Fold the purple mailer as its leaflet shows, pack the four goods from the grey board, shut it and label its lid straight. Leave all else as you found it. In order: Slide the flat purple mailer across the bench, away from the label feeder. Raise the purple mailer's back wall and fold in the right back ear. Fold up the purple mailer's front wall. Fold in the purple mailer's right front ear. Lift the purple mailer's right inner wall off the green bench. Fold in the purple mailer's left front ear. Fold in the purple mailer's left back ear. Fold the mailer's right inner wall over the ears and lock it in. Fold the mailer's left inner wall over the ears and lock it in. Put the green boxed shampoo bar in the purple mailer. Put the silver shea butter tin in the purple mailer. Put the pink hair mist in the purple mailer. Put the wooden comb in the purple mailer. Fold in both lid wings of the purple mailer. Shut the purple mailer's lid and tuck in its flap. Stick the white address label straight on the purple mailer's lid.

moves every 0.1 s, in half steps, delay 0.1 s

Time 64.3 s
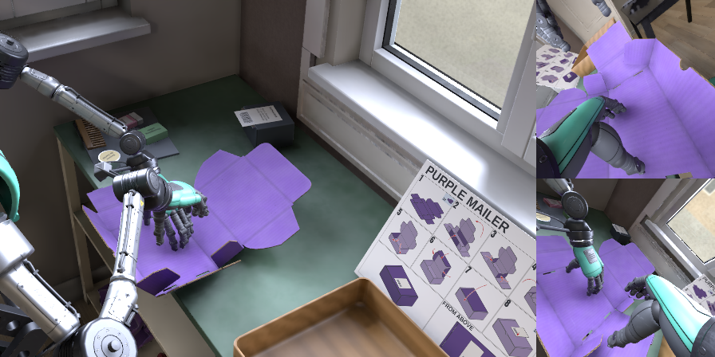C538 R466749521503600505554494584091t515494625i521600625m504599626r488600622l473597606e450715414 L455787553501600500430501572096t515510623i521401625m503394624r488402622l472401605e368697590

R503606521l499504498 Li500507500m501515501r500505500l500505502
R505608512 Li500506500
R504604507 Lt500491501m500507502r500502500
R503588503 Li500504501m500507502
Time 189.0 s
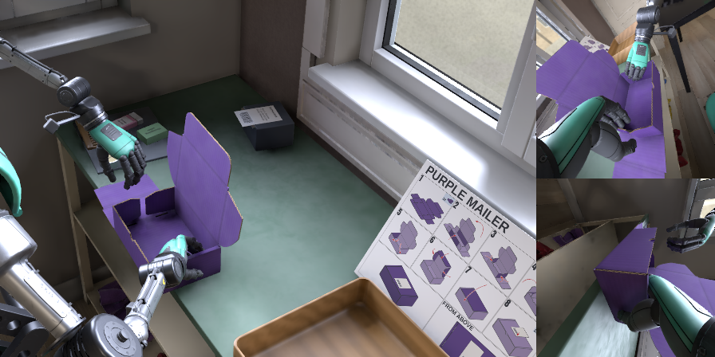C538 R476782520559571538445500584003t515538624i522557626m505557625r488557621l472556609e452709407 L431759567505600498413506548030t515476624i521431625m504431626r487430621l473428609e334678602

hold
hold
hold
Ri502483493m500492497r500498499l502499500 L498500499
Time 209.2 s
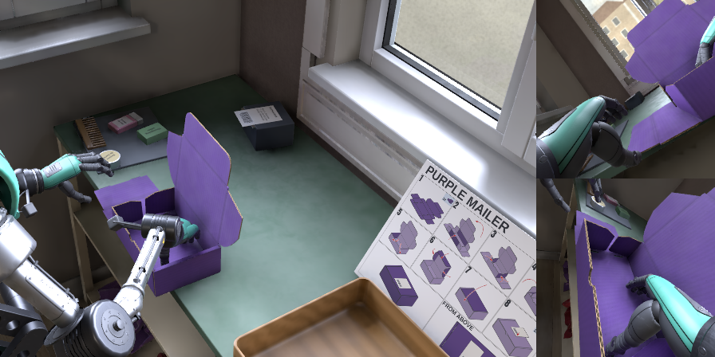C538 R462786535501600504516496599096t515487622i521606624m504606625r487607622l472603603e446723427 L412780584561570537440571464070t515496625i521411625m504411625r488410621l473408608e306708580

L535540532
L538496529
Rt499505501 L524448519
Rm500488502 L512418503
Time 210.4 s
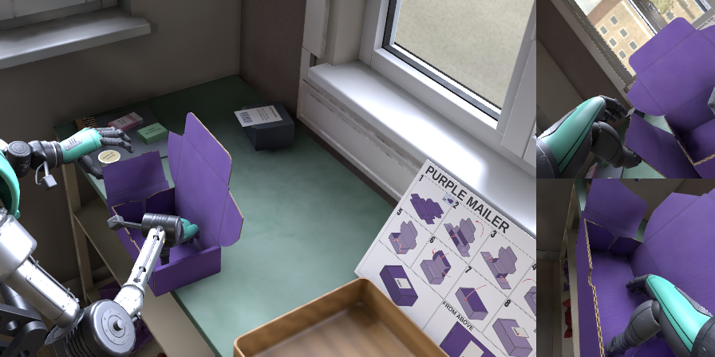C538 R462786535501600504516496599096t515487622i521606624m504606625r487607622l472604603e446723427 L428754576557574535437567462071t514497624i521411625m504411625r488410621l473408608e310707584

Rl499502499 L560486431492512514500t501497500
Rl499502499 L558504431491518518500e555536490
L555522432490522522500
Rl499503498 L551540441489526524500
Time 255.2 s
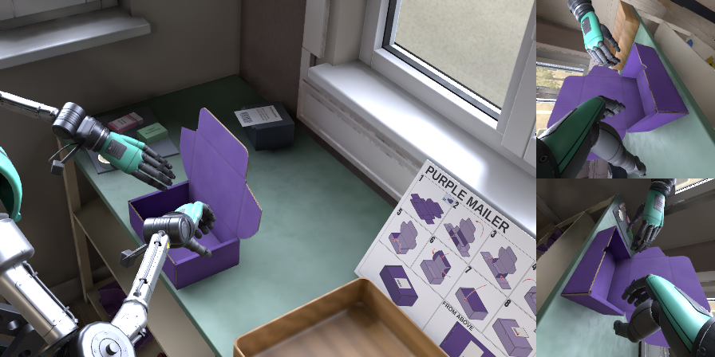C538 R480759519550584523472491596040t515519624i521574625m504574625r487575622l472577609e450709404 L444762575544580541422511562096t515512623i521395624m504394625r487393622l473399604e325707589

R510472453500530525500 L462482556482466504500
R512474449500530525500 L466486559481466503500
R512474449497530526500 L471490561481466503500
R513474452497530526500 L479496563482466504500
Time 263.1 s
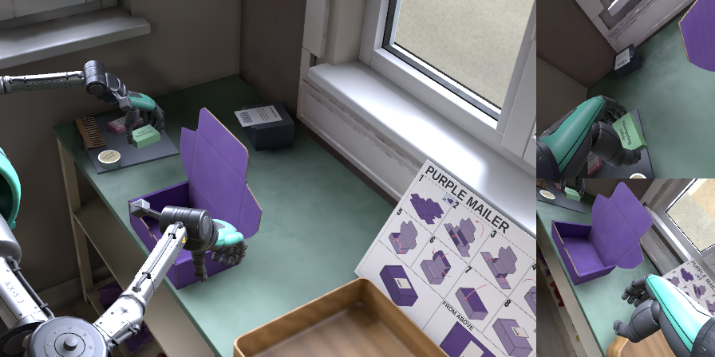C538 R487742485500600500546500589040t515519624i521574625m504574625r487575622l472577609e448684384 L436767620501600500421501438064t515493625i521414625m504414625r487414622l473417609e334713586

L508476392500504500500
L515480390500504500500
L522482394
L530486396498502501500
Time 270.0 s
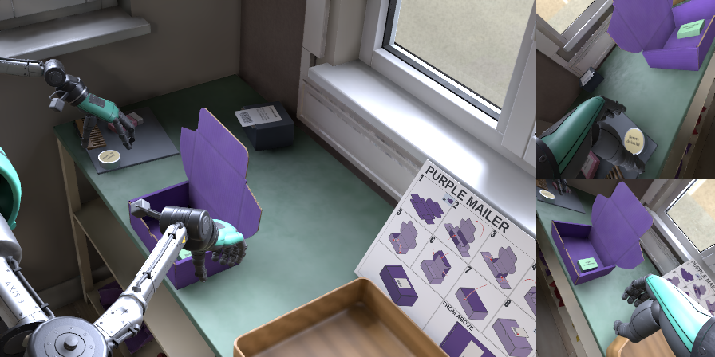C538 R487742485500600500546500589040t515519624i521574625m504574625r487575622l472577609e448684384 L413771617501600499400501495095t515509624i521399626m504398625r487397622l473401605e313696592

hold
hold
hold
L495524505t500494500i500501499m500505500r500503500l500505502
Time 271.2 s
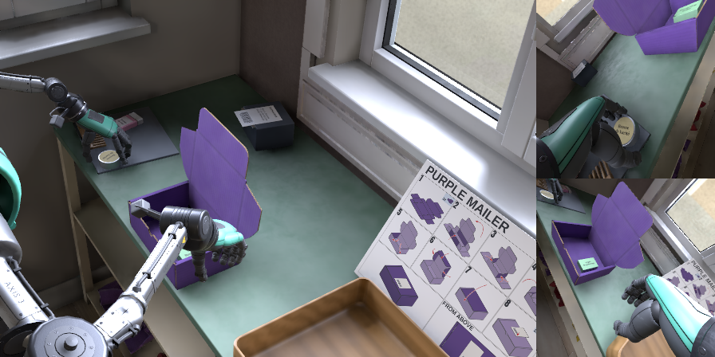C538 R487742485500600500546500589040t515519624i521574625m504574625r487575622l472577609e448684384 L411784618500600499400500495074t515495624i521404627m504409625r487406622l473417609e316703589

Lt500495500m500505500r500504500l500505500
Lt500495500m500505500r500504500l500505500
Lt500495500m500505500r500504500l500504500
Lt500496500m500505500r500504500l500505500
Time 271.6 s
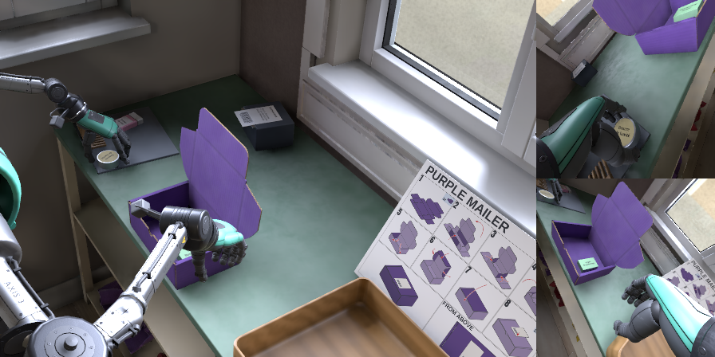C538 R487742485500600500546500589040t515519624i521574625m504574625r487575622l472577609e448684384 L411784618500600499400500495066t515489624i521401626m504415625r487411622l473423609e316703589

Lt500496500m500505500r500504500l500505500
Lt500501500m499500500r500500499l500502500
Lt500493500i500499500m500501500r500498500l500483500
Lt501484498i500504501m500503499
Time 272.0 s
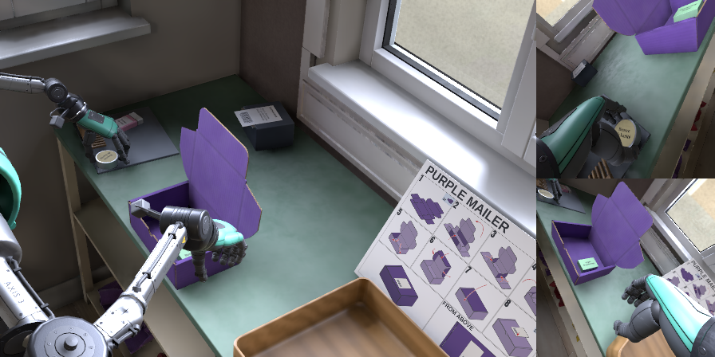C538 R487742485500600500546500589040t515519624i521574625m504574625r487575622l472577609e448684384 L411784618500600499400500495063t515487624i521401626m504418625r487414621l473427609e316703589

Lt501479497i500508502m501506499
Lt500483497m501508499
L500496500t500485497i500507501m501514498r500502500l500502500
L500480500t499487497
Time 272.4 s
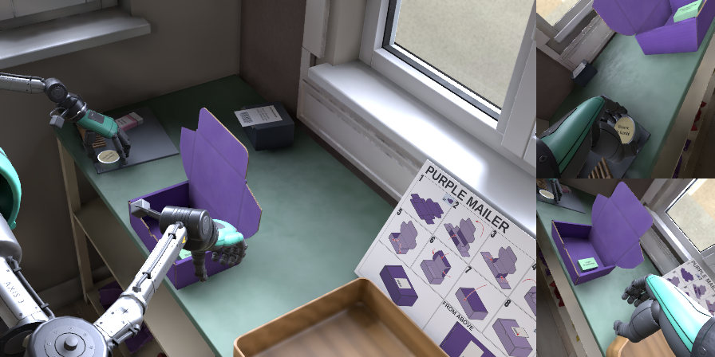C538 R487742485500600500546500589040t515519624i521574625m504574625r487575622l472577609e448684384 L411784618500600499400500495054t516479624i521407628m504414626r487412622l473410609e316703589

L500462500m500516497
L500450500r500501500l500501500
L499452498
L499468498
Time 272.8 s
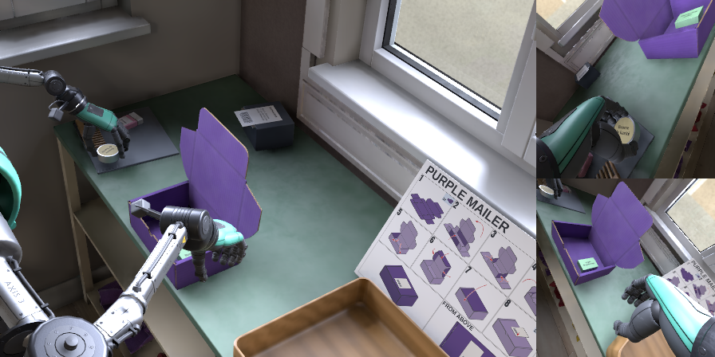C538 R487742485500600500546500589040t515519624i521574625m504574625r487575622l472577609e448684384 L411777618500600500400500495052t516480624i521411628m503415626r487414622l473413609e314699590

hold
hold
hold
L521484466500502500500t498486497m502515498
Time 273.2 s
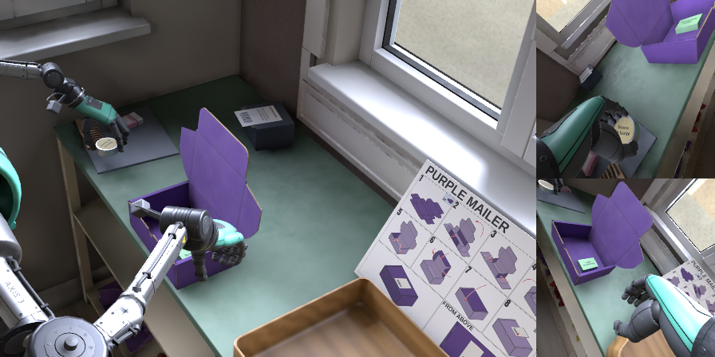C538 R487742485500600500546500589040t515519624i521574625m504574625r487575622l472577609e448684384 L411773618500600499400500495052t516480624i521411628m503415626r487415622l473413609e313697591

L543468431
L555460411500504500500
L555462411
L557466412500504500500
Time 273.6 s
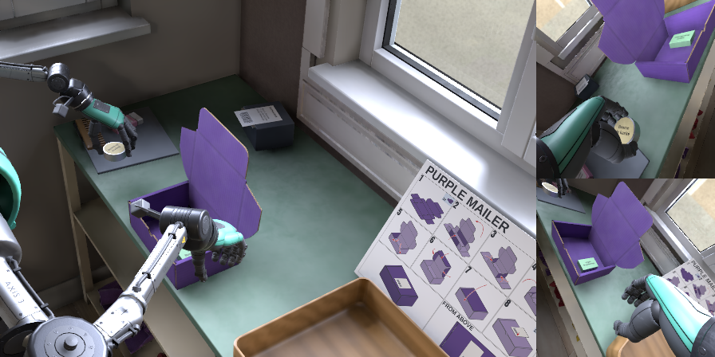C538 R487742485500600500546500589040t515519624i521574625m504574625r487575622l472577609e448684384 L419767605500600499400500497052t515480624i521411628m504415626r487415622l473413609e314698591

L558468414500504500500
L560472415500504500500
L562478415
L566484414500504500500
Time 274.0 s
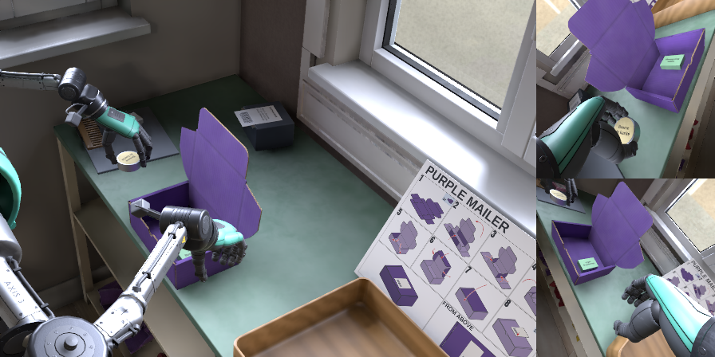C538 R487742485500600500546500589040t515519624i521574625m504574625r487575622l472577609e448684384 L432761587500600499400500500052t515480624i521411628m504415626r487415622l473413609e322706589

L568488415
L568490417501504498500
L567496419
L566516424498504499500
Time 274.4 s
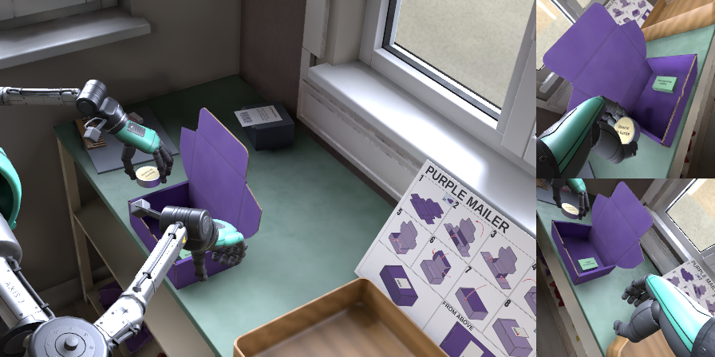C538 R487742485500600500546500589040t515519624i521574625m504574625r487575622l472577609e448684384 L446759569500600500400500502052t515480624i521411628m504415626r487415622l473413609e336715585

L560540431
L539568455
L518586478501500498500
L503586495
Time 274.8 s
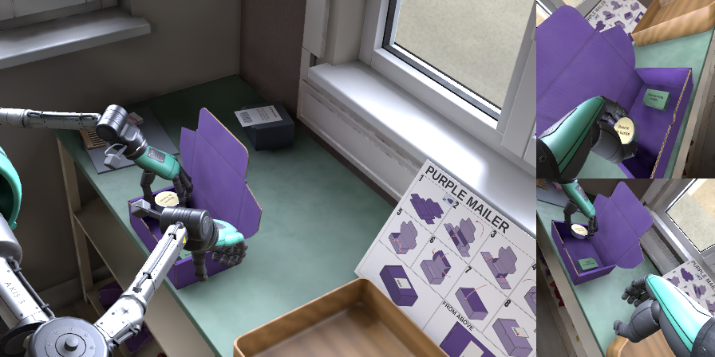C538 R487742485500600500546500589040t515519624i521574625m504574625r487575622l472577609e448684384 L457769557499600499400499504052t515480624i521411628m504414626r487415622l473413609e349722577

L498570501
L497554503
L499540502
L500522500
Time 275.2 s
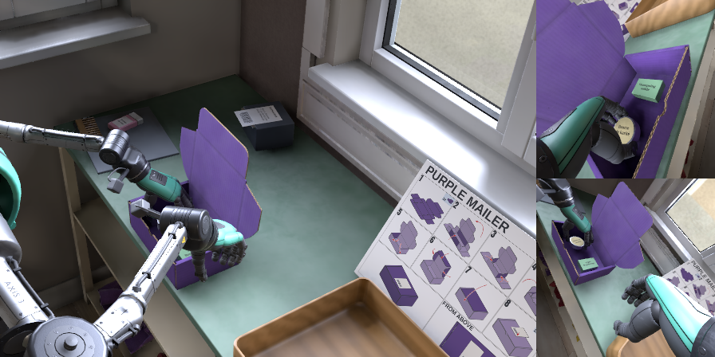C538 R487742485500600500546500589040t515519624i521574625m504574625r487575622l472577609e448684384 L457784557500600499400500504052t515480624i521411628m504414626r487415622l473413609e349726572

hold
hold
Lt499490498m500512498
Lt500497500m500504500
Lt500501500m500499500r500499500l500499500
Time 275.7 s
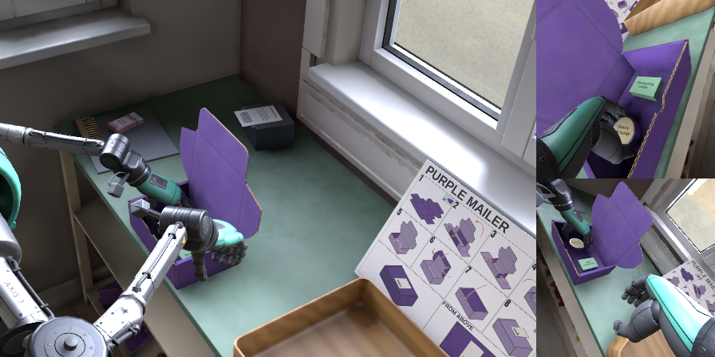C538 R487742485500600500546500589040t515519624i521574625m504574625r487575622l472577609e448684384 L457785557500600499400500504052t515480624i521411628m504414626r487415622l473413609e349726572

Lt500501500i500498500r500498500l500498500
Lt500501500i500497500m500498500r500497500l500499500
Lt500502500i500497500m500498500r500497500
Lt500508500i500496499m500494500r500494500l500496499
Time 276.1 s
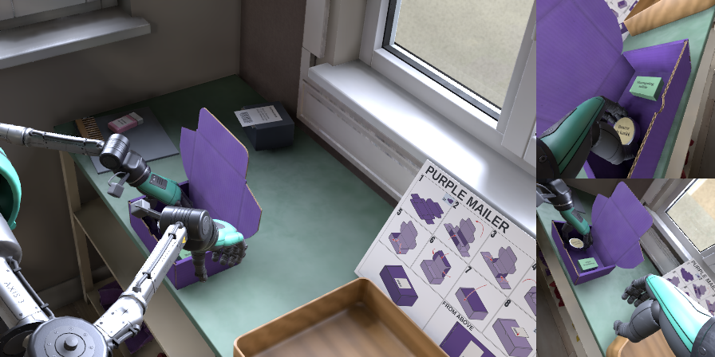C538 R487742485500600500546500589040t515519624i521574625m504574625r487575622l472577609e448684384 L457785557500600499400500504057t515482624i521409628m504412626r487412622l473412609e349726572

Lt500519500i500492498m500490499r500490500l500492497
Lt500524500i500489497m500486499r500488500l499488495
Lt500522499i500488497m500487500r500487500l500491496
hold
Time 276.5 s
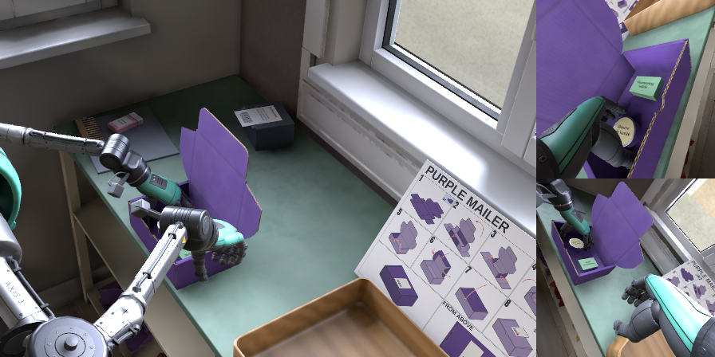C538 R487742485500600500546500589040t515519624i521574625m504574625r487575622l472577609e448684384 L457785557500600499400500504088t515504625i521402627m504399625r487400622l473403606e349726572

Li500494498m500496500l499494497
L500498500
L500492500
L498478499
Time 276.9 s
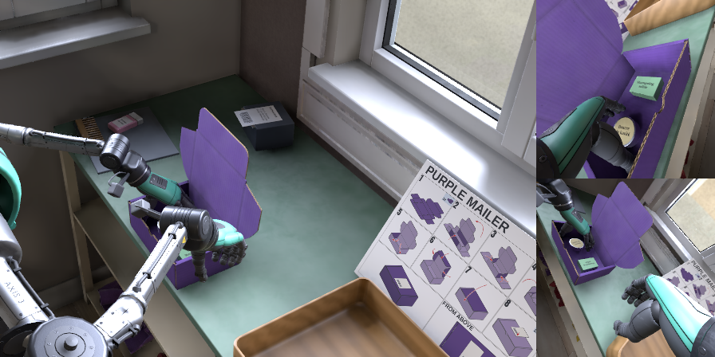C538 R487742485500600500546500589040t515519624i521574625m504574625r487575622l472577609e448684384 L457784557500600499400500504096t515512623i521397625m504393626r487394622l472396602e349726572

L495444497
L489410493
L482394491e490476530
L471398494499498502500
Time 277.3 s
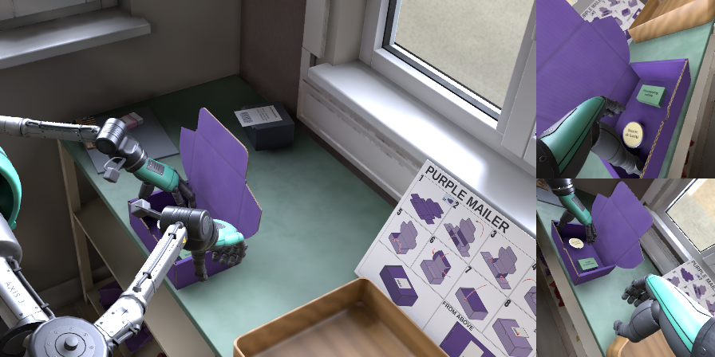C538 R487742485500600500546500589040t515519624i521574625m504574625r487575622l472577609e448684384 L455771556501600499400501504096t515512623i521397625m504393626r487394622l472396602e348724574

L460424526499492502500
L448458563499484502500
L446484587500478500500
L447496596500478500500
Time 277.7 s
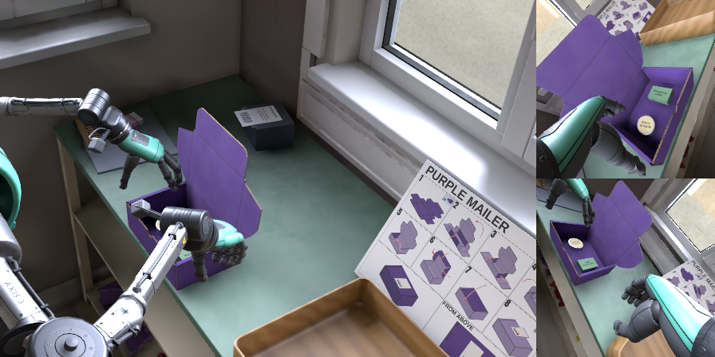C538 R487742485500600500546500589040t515519624i521574625m504574625r487575622l472577609e448684384 L447758564500600499400500496096t515512623i521397625m504393626r487394622l472396602e341719581

L449502598500478500500
L451504599499476502500
L457506600499476502500
L462508604500478500500
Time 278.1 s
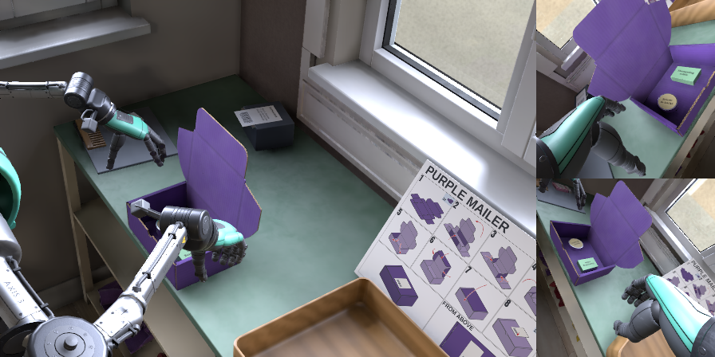C538 R487742485500600500546500589040t515519624i521574625m504574625r487575622l472577609e448684384 L436758584500600499402500479096t515512623i521397625m504393626r487394622l472396602e328713586

L466512605500478500500
L468514605502476501500
L472518604502476501500
L475518607500476500500
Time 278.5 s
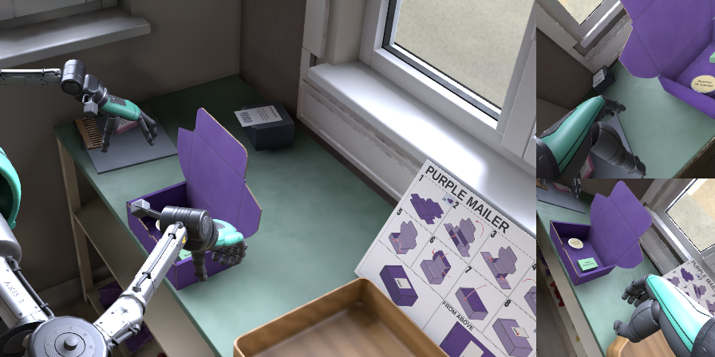C538 R487742485500600500546500589040t515519624i521574625m504574625r487575622l472577609e448684384 L429761606500600499407500463096t515512623i521397625m504393626r487394622l472396602e322707588

L477518608500476500500
L477518608502478501500
L478518606502478501500
L475518607500476500500
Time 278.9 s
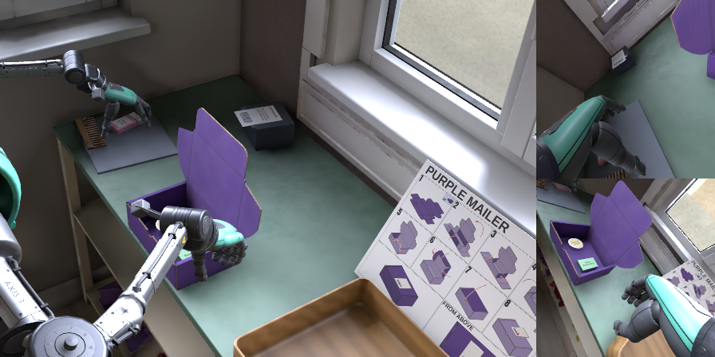C538 R487742485500600500546500589040t515519624i521574625m504574625r487575622l472577609e448684384 L424765628500600499414500449096t515512623i521397625m504393626r487394622l472396602e323706589

L475518607501476498500
L476518605502476499500
L479516600502478501500
L481514586502482501500
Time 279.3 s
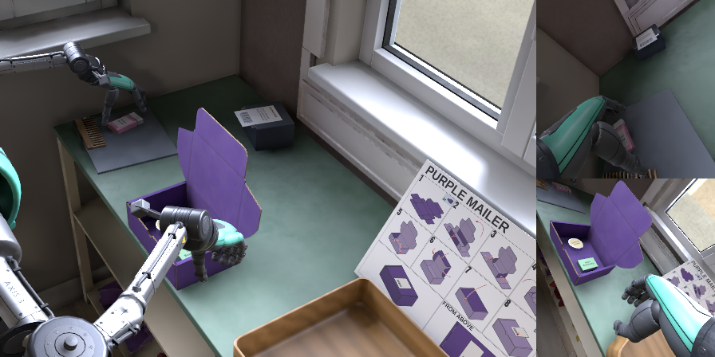C538 R487742485500600500546500589040t515519624i521574625m504574625r487575622l472577609e448684384 L419769650501600499424500435096t515512623i521397625m504393626r487394622l472396602e328707590

L488508551502490501500
L495504517502496501500
hold
hold
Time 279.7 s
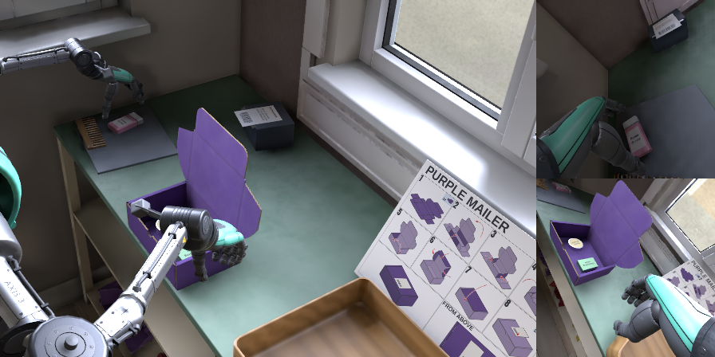C538 R487742485500600500546500589040t515519624i521574625m504574625r487575622l472577609e448684384 L417771659500600499429500430096t515512623i521397625m504393626r487394622l472396602e334707590

hold
hold
hold
hold
L500498500
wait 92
L502522509
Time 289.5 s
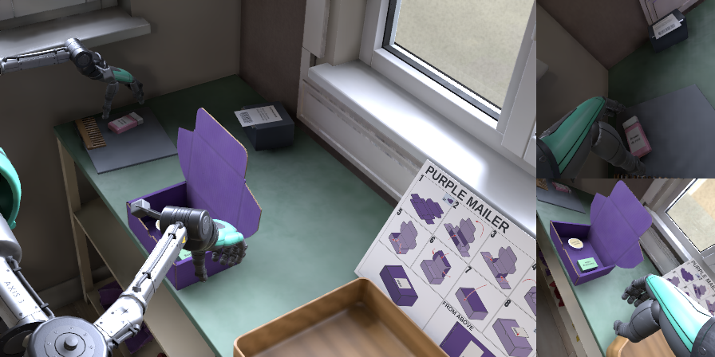C538 R487742485500600500546500589040t515519624i521574625m504574625r487575622l472577609e448684384 L417771659500600500428500430096t515512623i521397625m504393626r487394622l472396602e334707590

L502544515502500501500
L501550511
L501538504
L499532502
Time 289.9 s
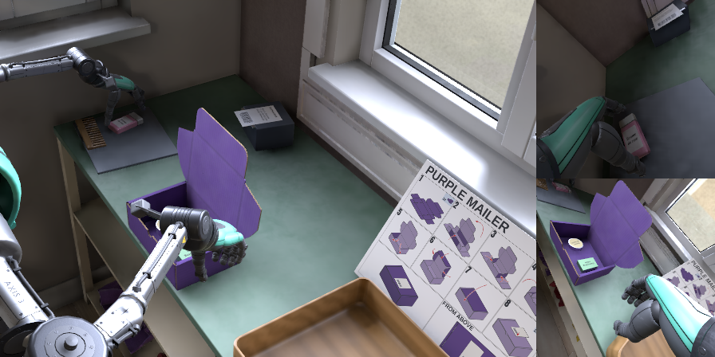C538 R487742485500600500546500589040t515519624i521574625m504574625r487575622l472577609e448684384 L417779661500600500428500430096t515512623i521397625m504393626r487394622l472396602e338709589

L500528500
L500518500
L500506500
hold
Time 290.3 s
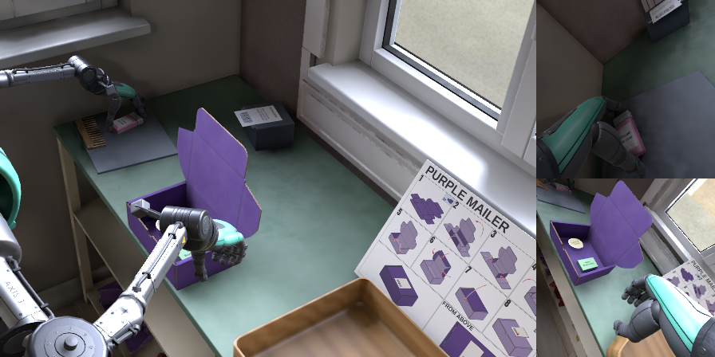C538 R487742485500600500546500589040t515519624i521574625m504574625r487575622l472577609e448684384 L417784661500600500428500430096t515512623i521397625m504393626r487394622l472396602e341711588

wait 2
Lt500494501i501500500m500502499r500501499l500501501
Lt500490501i500504500m500505499r500504499l500503502
Li500503500m500505500r500504500
Lt500494500i500499499m500506500r500505500l500503501
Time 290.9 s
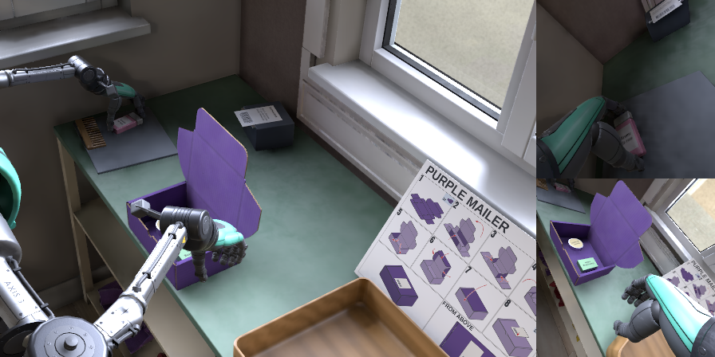C538 R487742485500600500546500589040t515519624i521574625m504574625r487575622l472577609e448684384 L417783661500600500428500430090t515504624i521401626m504397625r487397621l472397603e341711588

Lt500499500i500494498m500506500r500506500l500503502
Lm500505500
Lt500495501i500496499m500501501r500503500l500500501
Lt500485501i500501500m500502500l501503501
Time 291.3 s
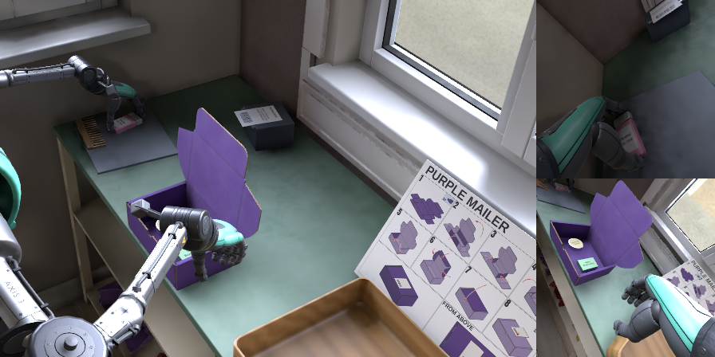C538 R487742485500600500546500589040t515519624i521574625m504574625r487575622l472577609e448684384 L417783661500600500428500430088t516504624i521400626m504402625r487403621l472401605e341711588

Lt500477501i500506502m500505501
Lt500476500i500510502m500509500
Lt500479500m500511500l499498499
Lt500484500i500509502r500501500
Lt499491500i500505501m500508500l499497499
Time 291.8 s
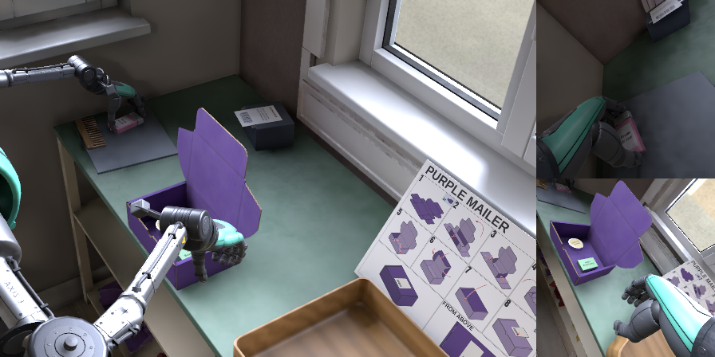C538 R487742485500600500546500589040t515519624i521574625m504574625r487575622l472577609e448684384 L417783661500600501428500430083t516498625i521399626m504400625r487403621l473407608e341711588

Lt499495500i500502500m500506500
hold
hold
hold
L500484500
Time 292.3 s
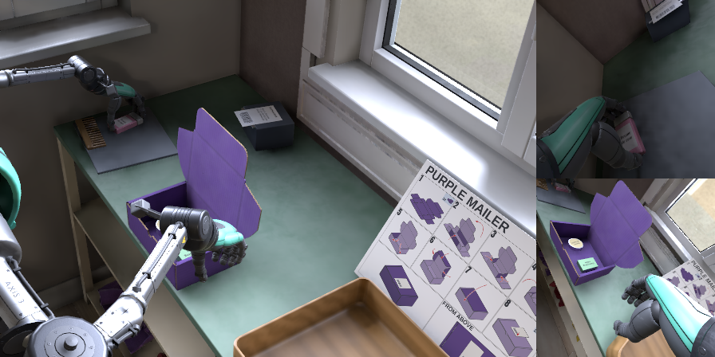C538 R487742485500600500546500589040t515519624i521574625m504574625r487575622l472577609e448684384 L417783661500600501428500430085t515500624i521399625m504400625r488404621l472404607e341711588

L500464500
L498448499t500491500i500503501r500502500l500501501
L499450498t501492500i500504501m500503500r500504500l500503501
L498464499t500501500i500499500m500502501r500502500l499500500
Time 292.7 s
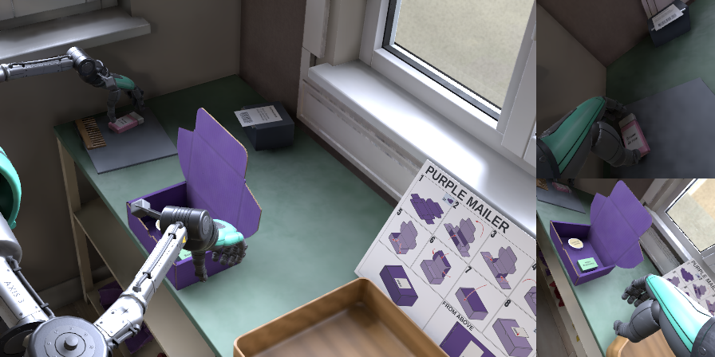C538 R487742485500600500546500589040t515519624i521574625m504574625r487575622l472577609e448684384 L417775661500600501428500430071t515491625i521403626m504406625r488406621l473406607e337709590

Lt500498500i500502499m500505500r500506500l500503501
Lt500497500m500505500l500508502
Lt500497500m500505500r500505500l500511502
Lt500497500i500504500m500505500r500505500l500508501
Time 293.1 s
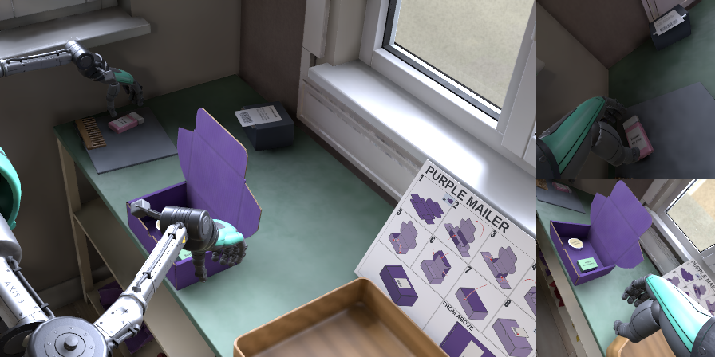C538 R487742485500600500546500589040t515519624i521574625m504574625r487575622l472577609e448684384 L417773661500600500428500430066t515488625i521405625m504411625r488411621l472411609e336708590

Lt500498500i500505500m500505500r500505500l500505500
L502500501t500498500i500505500m500505500r500505500l500505500
Lt500498500i500505500m500505500r500505500l500505500
Lt500497500i500505500m500505500r500505500l500505500
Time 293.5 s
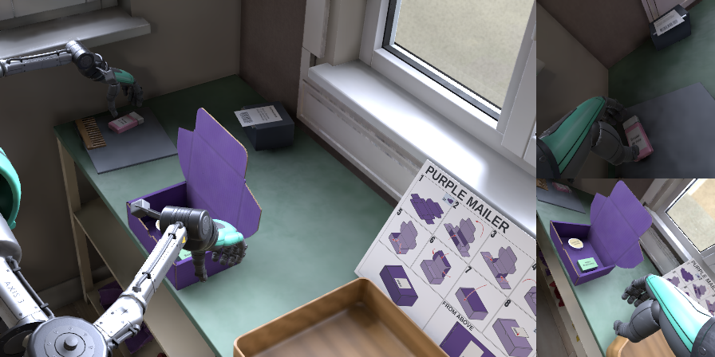C538 R487742485500600500546500589040t515519624i521574625m504574625r487575622l472577609e448684384 L417773661500600500428500430058t515486625i521410625m504417625r488417621l472420609e337708590

Lt500497500i500505500m500505500r500505500l500505500
Lt500497500i500505500m500505500r500505500l500505500
Lt500497500i501505500m500505500r500505500l500505500
Lt500496500i501505500m500505500r500505500l500505500
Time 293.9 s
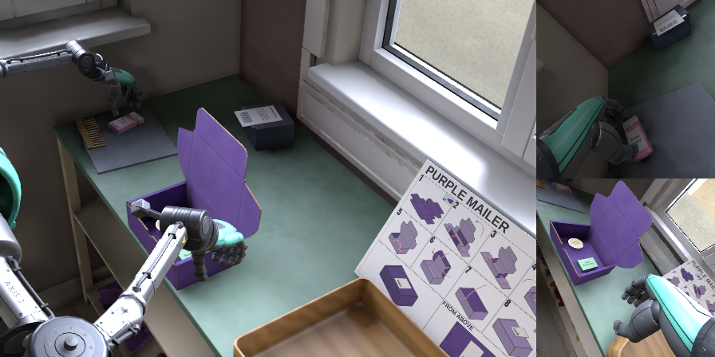C538 R487742485500600500546500589040t515519624i521574625m504574625r487575622l472577609e448684384 L417773661500600500428500430048t515483625i521416625m504423625r488424621l473426609e337708590

Lt500496500i500505500m500505500r500505500l500505500
Lt500496500i500505500m500505500r500505500l500505500
Lt500495500i500505500m500505500r500505500l500505500
Lt500495500i500505500m500505500r500505500l500505500
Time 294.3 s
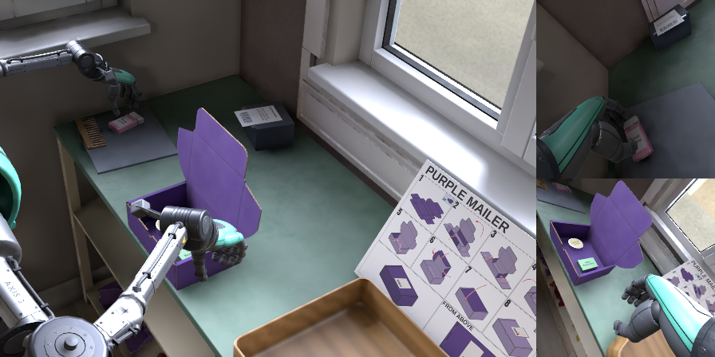C538 R487742485500600500546500589040t515519624i521574625m504574625r487575622l472577609e448684384 L417773661500600500428500430037t515478625i521423625m504430625r488430621l472433609e337708590

L500498500t500504500i500502500m500495500r500494500l500492500
L500490500t500511500i500495500m500487500r500487500l499484500
L500482500t500516500i500488500m500482500r500483500l499478500
L500484500t500518500i500484500m500482500r500484500l500480498
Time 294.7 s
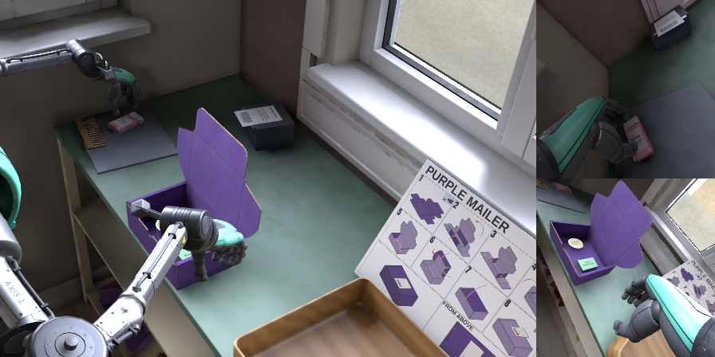C538 R487742485500600500546500589040t515519624i521574625m504574625r487575622l472577609e448684384 L417771661500600501428500430051t515486625i521420625m504420625r488420622l472419610e336708590

Lt500518500i500483500m500483500r500483500l501483496
Lt500518499i500486500m500483500r500483500l501486494
Lt500515498i500486499m500485500r500486500l500490495
Lr500491500l499493496
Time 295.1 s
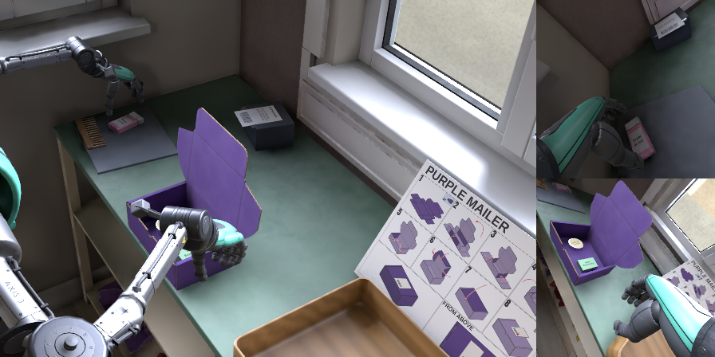C538 R487742485500600500546500589040t515519624i521574625m504574625r487575622l472577609e448684384 L417771661500600500428500430090t515506625i521402626m504400626r488401622l473401605e336707591

Li500495499r500494500
hold
hold
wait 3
L498524499
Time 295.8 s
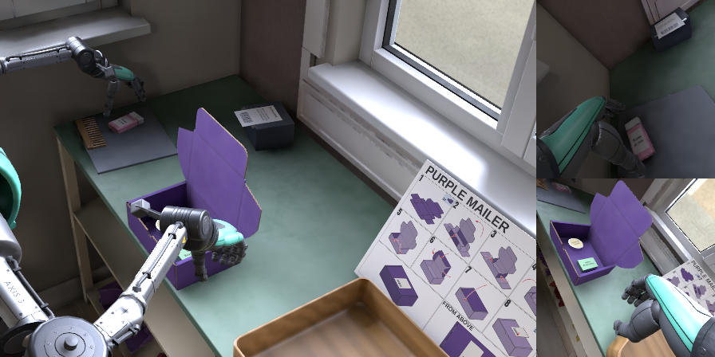C538 R487742485500600500546500589040t515519624i521574625m504574625r487575622l472577609e448684384 L418771661500600500428500430096t515512623i521394624m504394626r487393622l472398604e336707591

L498546499
L501552498
L502540501
L500532500
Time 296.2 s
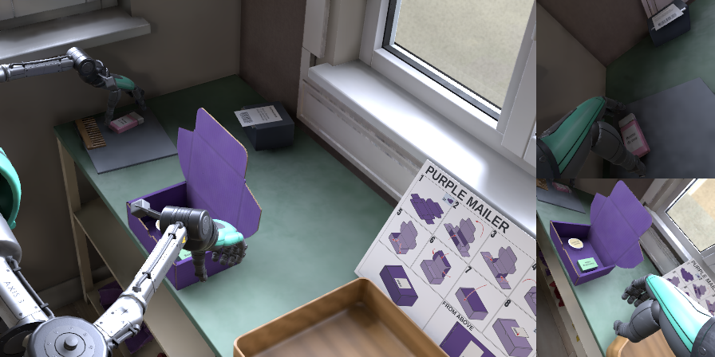C538 R487742485500600500546500589040t515519624i521574625m504574625r487575622l472577609e448684384 L418779661500600500428500430096t515512623i521394624m504394626r488393622l472398604e339709589

L498528499500498500500
L500516500
L500506500500500500500
hold
